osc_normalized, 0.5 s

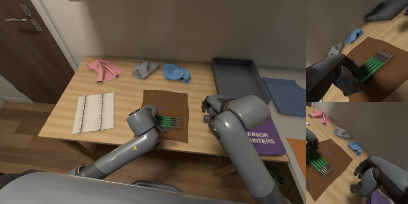R 432 -169 156, 1 -1 -100, 99 14 0, 27, tips 17 25 124, 26 69 124, 6 69 125, -15 69 121. L 427 57 46, 0 -1 -100, -100 6 0, 26, tips 17 -26 123, 25 -67 124, 6 -69 124, -15 -69 121. Base. Head 8 55. Camera 121 10 650, 57 8 -82, 14 -99 0

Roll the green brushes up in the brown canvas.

[-0.098, 0.193, -0.319, -0.007, 0.001, 0.097, 0.43, 0.000, 0.000, 0.000, 0.000, 0.000, 0.000, 0.000, 0.000, 0.000, 0.000, 0.000, 0.000, -0.098, 0.160, 0.011, 0.010, -0.001, -0.082, 0.41, 0.000, 0.012, 0.006, -0.002, -0.012, 0.002, 0.000, 0.000, 0.000, 0.000, 0.000, 0.000, 0.000, 0.000, 0.000, 0.000, 0.000]
